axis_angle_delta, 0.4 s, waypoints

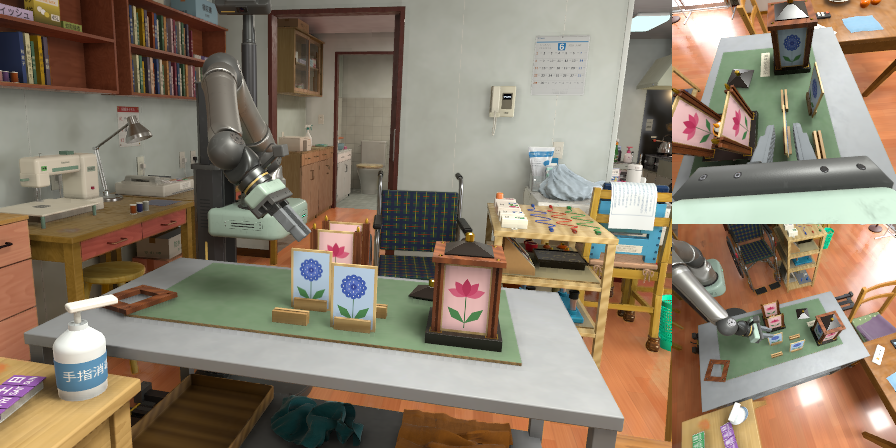R 355 -586 166, 71 0 -71, 1 -100 0, 25. Base. Camera 660 -1552 395, -23 95 -20, 97 24 2

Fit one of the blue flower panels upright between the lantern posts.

position: 1.5 -0.1 -3.5; rotation: -0.93 -0.08 -0.35 0.2
base: 0.0 0.0 0.0
